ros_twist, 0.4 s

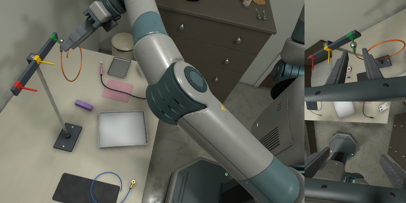R 401 -190 759, 0 0 -100, 0 -100 0, 128. L 804 3 495, 61 45 -65, 6 -85 -53, 36. Camera 468 432 959, 7 -58 -82, -95 -30 13

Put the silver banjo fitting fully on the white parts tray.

right_twist: {linear: {x: 0.000, y: 0.000, z: 0.000}, angular: {x: 0.00, y: 0.00, z: 0.00}}
right_gripper: {position: 0.128}
left_twist: {linear: {x: 0.019, y: 0.013, z: -0.019}, angular: {x: 0.00, y: 0.01, z: 0.00}}
left_gripper: {position: 0.028}
